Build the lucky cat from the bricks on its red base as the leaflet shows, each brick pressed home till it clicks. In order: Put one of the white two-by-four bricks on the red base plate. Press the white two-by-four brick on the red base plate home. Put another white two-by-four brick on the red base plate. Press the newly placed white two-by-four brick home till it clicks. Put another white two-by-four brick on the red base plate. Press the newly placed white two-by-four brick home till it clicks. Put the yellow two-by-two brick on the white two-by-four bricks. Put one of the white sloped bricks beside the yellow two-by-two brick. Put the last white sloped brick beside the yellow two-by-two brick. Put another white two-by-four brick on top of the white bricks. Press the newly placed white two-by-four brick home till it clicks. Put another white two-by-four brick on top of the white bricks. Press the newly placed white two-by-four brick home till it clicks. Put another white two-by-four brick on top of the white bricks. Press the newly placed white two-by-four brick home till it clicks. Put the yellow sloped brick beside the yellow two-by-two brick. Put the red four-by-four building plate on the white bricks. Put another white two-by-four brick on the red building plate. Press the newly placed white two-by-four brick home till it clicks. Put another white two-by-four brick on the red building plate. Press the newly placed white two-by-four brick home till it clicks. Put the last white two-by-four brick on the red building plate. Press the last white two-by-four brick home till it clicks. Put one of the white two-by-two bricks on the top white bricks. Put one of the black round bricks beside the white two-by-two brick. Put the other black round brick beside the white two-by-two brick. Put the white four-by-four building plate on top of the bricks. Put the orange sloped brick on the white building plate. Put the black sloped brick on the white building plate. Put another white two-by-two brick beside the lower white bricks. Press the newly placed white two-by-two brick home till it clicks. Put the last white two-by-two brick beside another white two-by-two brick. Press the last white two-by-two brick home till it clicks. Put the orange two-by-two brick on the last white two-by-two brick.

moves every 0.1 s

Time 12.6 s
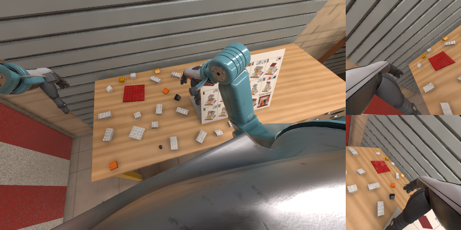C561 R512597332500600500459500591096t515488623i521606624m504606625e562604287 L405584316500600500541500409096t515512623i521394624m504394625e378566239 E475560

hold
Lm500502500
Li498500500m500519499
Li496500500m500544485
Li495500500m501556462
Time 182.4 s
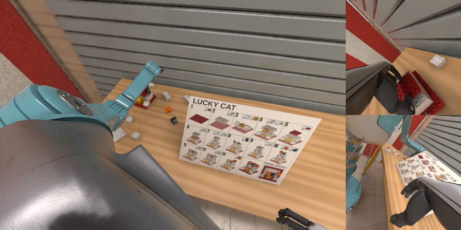C553 R583627237490598514444483581060t515510625i521584626m504585625e582581145 L449634399500600501589500454030t516484609i516423609m506455563e438594322 E545552

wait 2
L500499500
Lt499493498
hold
L500499500500501500500
L500500500
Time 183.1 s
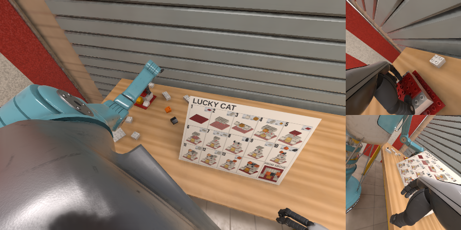C553 R583627237490598514444483581060t515510625i521584626m504585625e582581145 L449634399500600500589500454030t515484609i516423609m506455563e438594322 E545552

L500502501
hold
L500502502
L499502501
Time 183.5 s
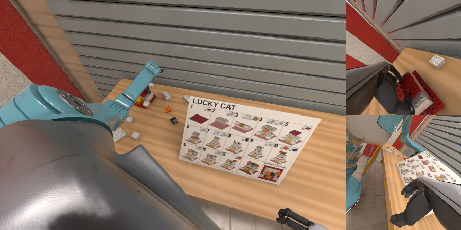C553 R583627237490598514444483581060t515510625i521584626m504585625e582581146 L449634400500600500589500454030t515484609i516423609m506455563e439594322 E545552

L498502499
L499502498
L500502497
L502502499
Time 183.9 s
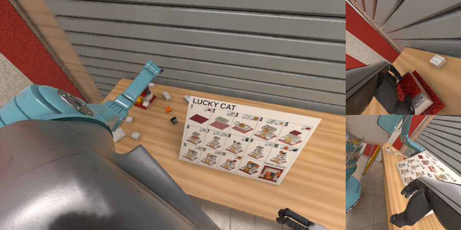C553 R583627237490598514444483581060t515510625i521584626m504585625e582581145 L449634399500600501589500454030t515484608i516423609m506455563e438594322 E545552

L503502500
L502502502
L500502502
hold
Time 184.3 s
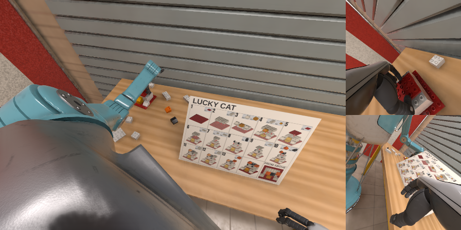C553 R583627237490598514444483581060t515510625i521584626m504585625e582581146 L449634400500600501589500454030t514484608i516423609m506455563e439594322 E545552

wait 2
L499505500499500499500
L499507500
L499510499499500499500
L499513498498500498500t502492499
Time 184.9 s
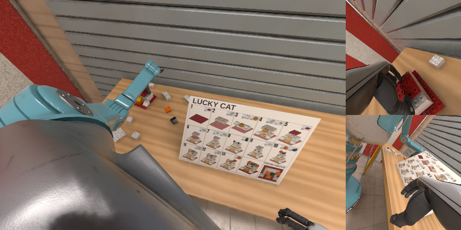C553 R583627237490598514444483581060t515510625i521584626m504585625e582581146 L449634400501600501589499454030t514485608i516423608m506455563e439594322 E545552

L499516497
L498518496
L499518496498500499500
L499518497
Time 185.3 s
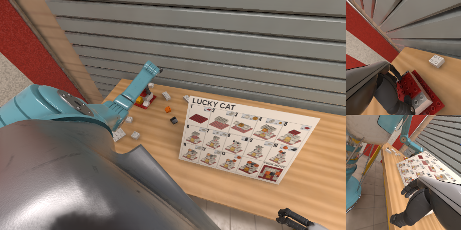C553 R583628238490598515444482581060t515510625i521584626m504585625e582581146 L449635400503600501589498454031t515485607i516423607m506455563e438594322 E545552

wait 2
L499519496497500500500
L498521496
L498524495
L498527495497500499500
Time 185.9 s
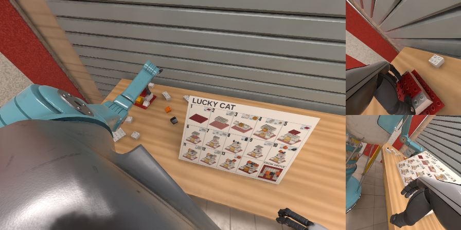C553 R583628238490598515444482581060t515510625i521584626m504585625e582581147 L448636400504600501588497453031t516485607i517423606m506455563e438595322 E545552

L498527495495500497500
L498524495495499497500
L499524495497499501500
L500523494499500504500
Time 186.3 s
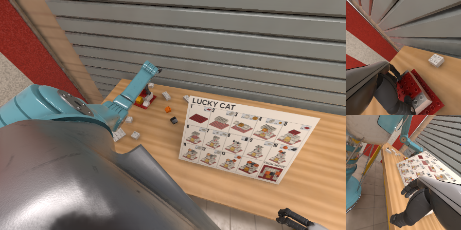C553 R583628238490598515444482581060t515510625i521584626m504585625e582581147 L449636400505600501588496453031t515485607i517423606m506455563e438595322 E545552

L500518496499500504500
L500513497498499503500
L500508499498499503500
L500503500
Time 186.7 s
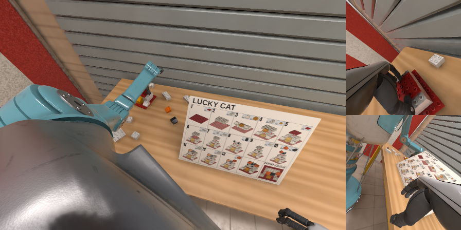C553 R583627237490598514444483581060t515510625i521584626m504585625e582581146 L449635400501600500589499454030t515485608i517423608m506455563e439595322 E545552

L500501500499500501500
L500501500
L500501500
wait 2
Lt500496499i500503499
L500501500t500500499i500501500
Lt500501502i500499502
L500500500t500502503i500498504
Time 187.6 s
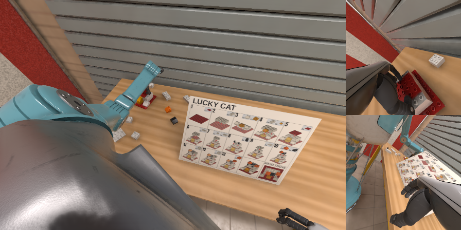C553 R583627237490598514444483581060t515510625i521584626m504585625e582581145 L449635399500600500589500454030t515485608i516423609m506455563e439594322 E545552

Lt500503505i500497505
Lt499502503i500497505
Lt498502503i499496505
Lt499502502i499495504
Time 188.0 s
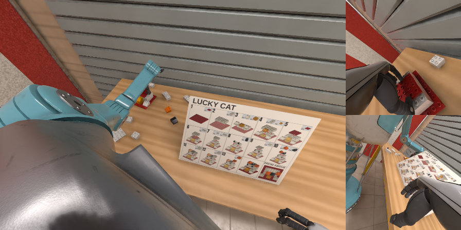C553 R583627237490598514444483581060t515510625i521584626m504585625e582581146 L449634400500600500589500454032t514486612i516423613m506455563e439594322 E545552

Lt498502502
L500505500t499502502i500494503
L500504500499500500500t501501500i500493502
L499502500t502500500
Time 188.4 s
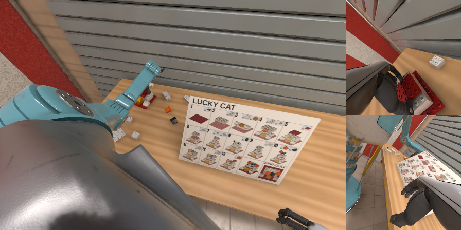C553 R583627237490598514444483581060t515510625i521584626m504585625e582581146 L449633400500600501589501454035t513489615i516422615m506455563e439594322 E545552

L499498500i500492501
L499492500i500494501
L500485500i500500499m500501505
L500484500t500501500i499502499m500500506
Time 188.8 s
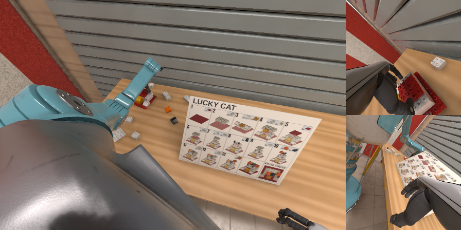C553 R583627237490598514444483581060t515510625i521584626m504585625e582581145 L449630399500600500589500454038t515488614i516415616m506456564e439593323 E545552

L500489500m500500506
Lm500500506e497497502
Lm500501505
Lm500501504
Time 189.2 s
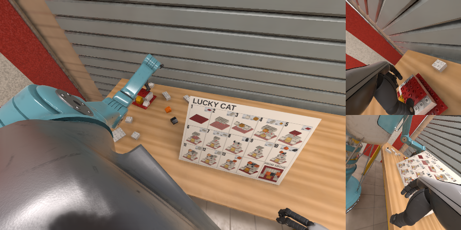C553 R583627237490598514444483581060t515510625i521584626m504585625e582581145 L449627399500600500589500454038t515489614i515417615m506456572e438592324 E545552

hold
L500500500t501501500i500499501m500500501
Lt501505505i499494506
Lt503512509i499486509
Lt499519509i500484508
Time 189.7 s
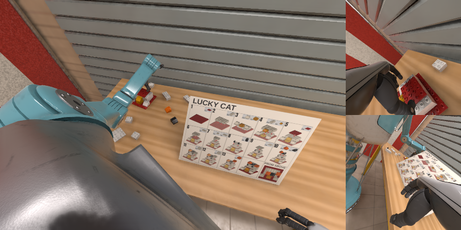C553 R583627237490598514444483581060t515510625i521584626m504585625e582581145 L449627399500600500589500454046t516494619i514410621m506457574e438592324 E545552

Lt498516504i502488503
Lt500510500i501494500
Lt500505499i501496499
hold
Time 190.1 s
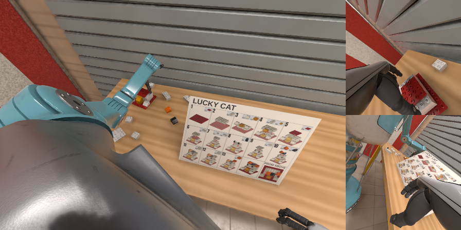C553 R583627237490598514444483581060t515510625i521584626m504585625e582581145 L449627399500600500589500454069t516510623i515396624m506457574e438592324 E545552

hold
hold
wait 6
L507496500500503500500t500493502i500508502
L516492499500507500500t500488502i500513502
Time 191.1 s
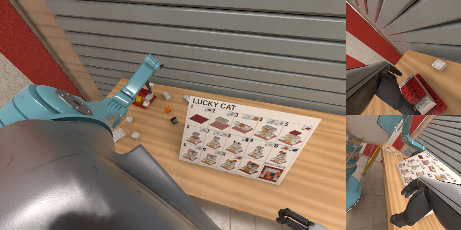C553 R583627237490598514444483581060t515510625i521584626m504585625e582581145 L450627399500600500588500452070t515511623i515396624m506457574e438592324 E545552

L526492498500515500500t500484501i500516501
L533495497500524500500i500512500
L537498497500531500500t500492499i500510499
L539499497500534500500t500490500i500512500
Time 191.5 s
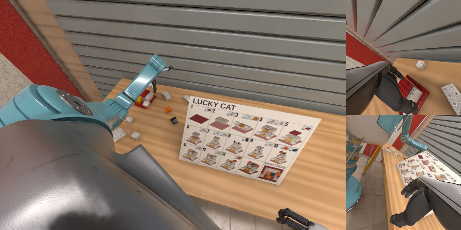C553 R583627237490598514444483581060t515510625i521584626m504585625e582581145 L463624398500600500568500427045t515495624i515413625m506457574e438593322 E545552

L539500497500535499500t500489500i500505500
L539500497500536499500t500495500i500506500e490498499
L538501497500536499500t500497500e490496502
L537502497500536500500t500498500
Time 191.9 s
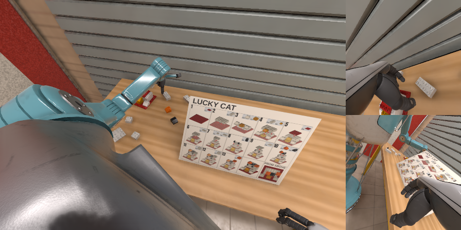C553 R583627237490598514444483581060t515510625i521584626m504585625e582581145 L480624397500600500523500403033t515487624i515422625m506457574e435593322 E545552

L537503497500535499500t500497500
L537502498500535499500t500498500i500503500
L538503497500536499500t500494499i500508499m500500498
L538504497500536499500t500498500i500501500m500500501
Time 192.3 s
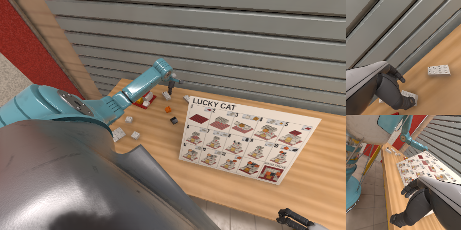C553 R583627237490598514444483581060t515510625i521584626m504585625e582581145 L496626395499600500470500404028t515484624i515425625m506457574e435591325 E545552

L538504498500535499500t500499500i500497500m500500501
L539505498500535499500t500502501
L538507498500532499500t500501500
L535508498500527499500t500501500
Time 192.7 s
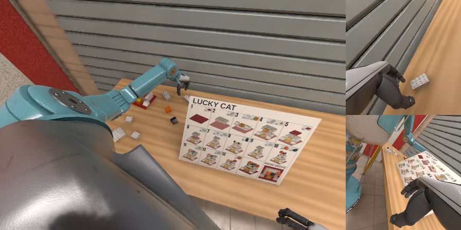C553 R583627237490598514444483581060t515510625i521584626m504585625e582581145 L512628394500600500428500431029t515483625i515423625m506457574e441587329 E545552

L526509499500517500500
L516509499500508500500
L507506499
L503502500
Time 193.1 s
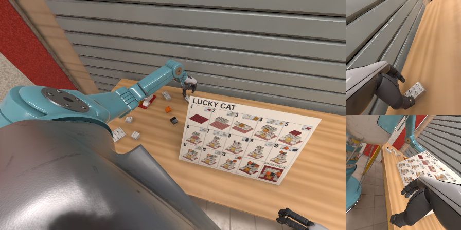C553 R583627237490598514444483581060t515510625i521584626m504585625e582581145 L520631393499600500417500444029t515484624i515423625m506457574e448586331 E545552

hold
hold
L498507501
L498514501
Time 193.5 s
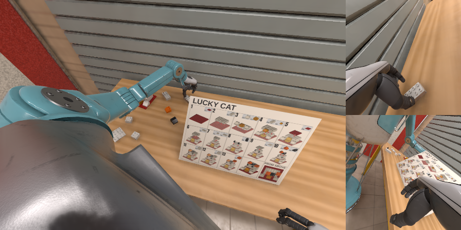C553 R583627237490598514444483581060t515510625i521584626m504585625e582581145 L520633393500600500418500443029t515484624i515423625m506457574e448586331 E545552

L499518500
L500519500
L500517500
L500513500
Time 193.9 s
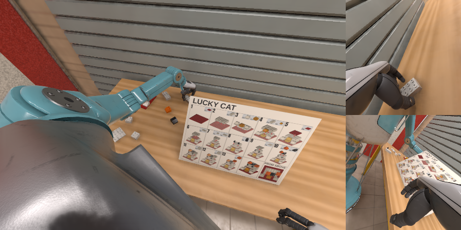C553 R583627237490598514444483581060t515510625i521584626m504585625e582581145 L520640393500600500418500443029t515484624i515423625m506457574e450588329 E545552

L500507500
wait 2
L500500500
Lt500497500i499502500
Lt500491500i499508500
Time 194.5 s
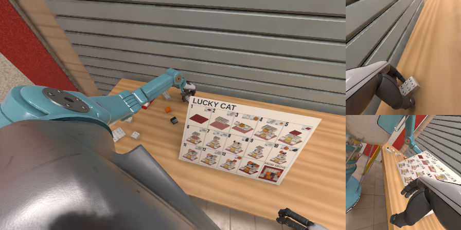C553 R583627237490598514444483581060t515510625i521584626m504585625e582581145 L520642393500600500418500443028t515483624i515423625m506457574e450589329 E545552

Lt500488500i500511500
Lt500488500i500511500
Lt500489500i501511500
Lt500499499i500501499
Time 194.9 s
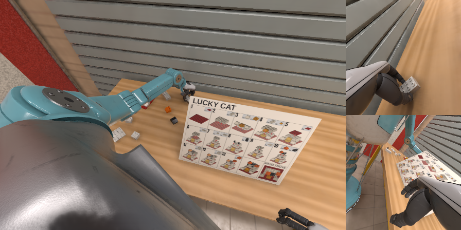C553 R583627237490598514444483581060t515510625i521584626m504585625e582581145 L520642393500600500418500443015t515474625i515431626m506457574e450589329 E545552

Lt501496498i501505498m500500498
Lt501492497i501508497m500500497
L500499500t501492498
L500491499t501491498i501508499m500500497
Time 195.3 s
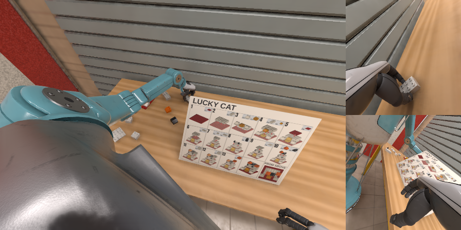C553 R583627237490598514444483581060t515510625i521584626m504585625e582581145 L520642393500600500418500443015t515474624i515432625m506457572e450589329 E545552

L500480498500498499500m500500497
L499467493500488500500m500500497
L498460487499478500500m500500497
L498462483500473500500
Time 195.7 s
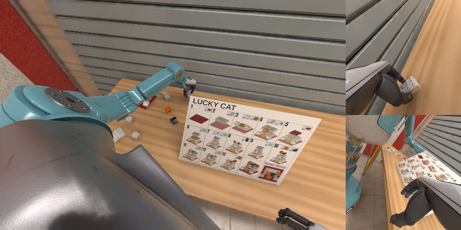C553 R583627237490598514444483581060t515510625i521584626m504585625e582581145 L520629390500600500428500431014t515474624i515432625m506457568e446589329 E545552

L498470484500473500500i501509498m500500497
L498484488500479500500
L499496492500487500500m500500497
L500501495
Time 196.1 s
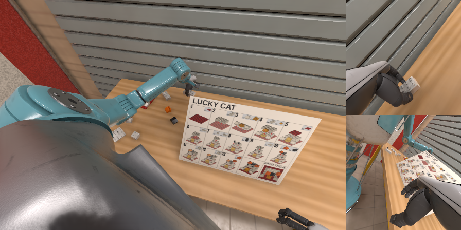C553 R583627237490598514444483581060t515510625i521584626m504585625e582581145 L519621385501600501452501412014t515474624i515432625m506457565e446591326 E545552

L500501498
L500501500499500501500m500499498
hold
L501500500500500500500
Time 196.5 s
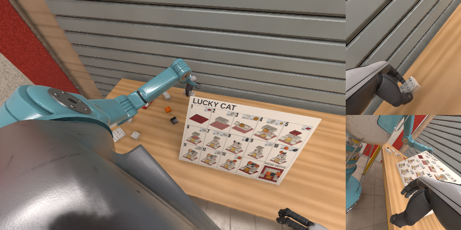C553 R583627237490598514444483581060t515510625i521584626m504585625e582581145 L519622385500600500453500411015t515474624i515432625m506456563e447591326 E545552

hold
B497506500
B491515500
B484526501
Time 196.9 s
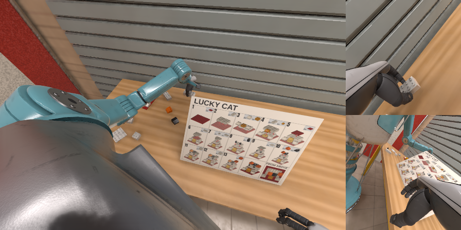C553 R583628237490598514444482581060t515510625i521584626m504585625e581581146 L518622385500600500453500411015t515474624i515432625m506456563e446592326 E545552

B479536501
B475543501
B472549501
L499500500 B469552501
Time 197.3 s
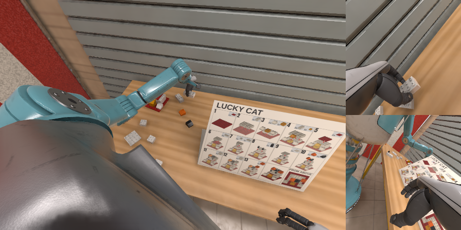C553 R583627237490598514444483581060t515510625i521584626m504585625e582581145 L519622385500600500453500411015t515474624i515432625m506456563e446592326 E545552

B468553501
B469552501
B472549501
B475544501
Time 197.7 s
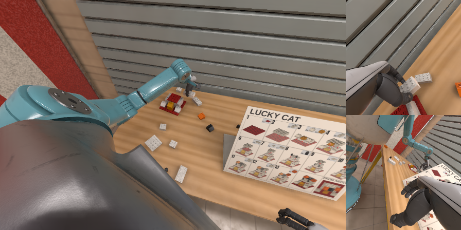C553 R583627237490598514444483581060t515510625i521584626m504585625e582581145 L519622384500600500453500412015t515474624i515432625m506456563e447592326 E545552

B479536501
B484527501
B490518500
B496508500
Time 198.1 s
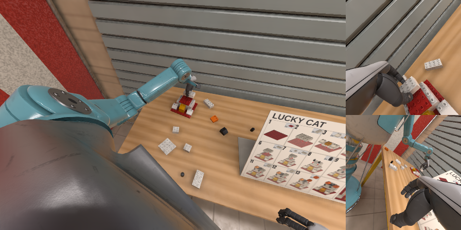C553 R583627237490599514444483581060t515510625i521584626m504585625e582581145 L519622384500600500453500412015t515474624i515432625m506456563e447592326 E545552

hold
hold
hold
hold
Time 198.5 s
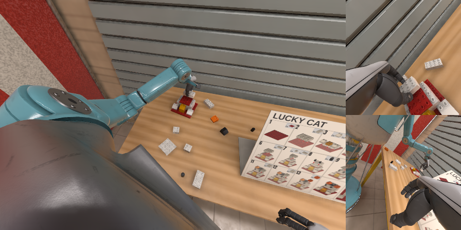C553 R583627237490598514444483581060t515510625i521584626m504585625e582581145 L519622385500600500453500411015t515474624i515432625m506456563e447592326 E545552

hold
hold
L499506500
L497511501500501500500
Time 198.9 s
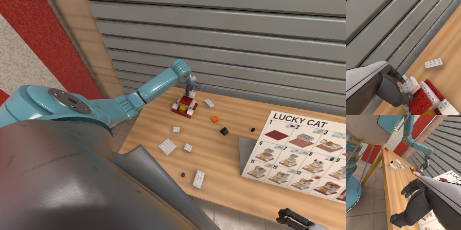C553 R583627237490598514444483581060t515510625i521584626m504585625e582581145 L518623385500600500453500411015t515474624i515432625m506456563e446592326 E545552

L497514502
L497513502
L499510500
L500506500
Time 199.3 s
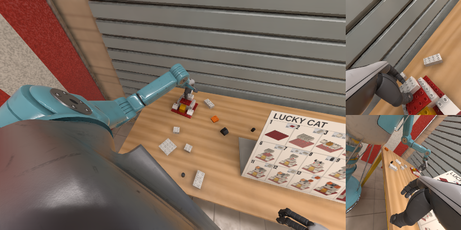C553 R583627237490598514444483581060t515510625i521584626m504585625e582581145 L517628385500600500453500412015t515474624i515432625m506456563e445593325 E545552

L501503499
hold
L501501500
L501501502
